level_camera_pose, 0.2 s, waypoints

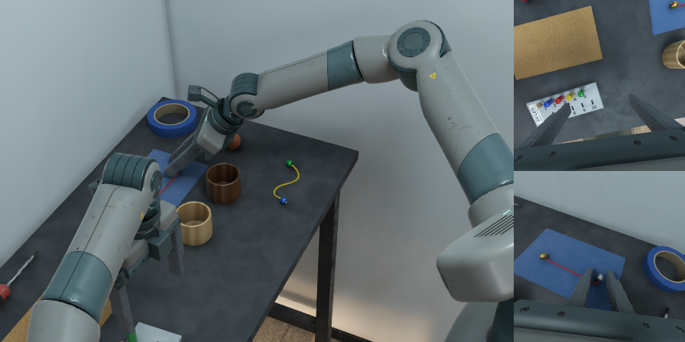R -203 1086 1248, -64 76 12, 18 0 98, 32. L -198 1006 826, 0 100 0, 51 0 86, 128. Camera 1907, -2 66 75, 100 2 0
R449771562436576512518500598032 L451752457500600500551500586128

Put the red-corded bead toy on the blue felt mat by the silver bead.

R452763562436576512518500598072
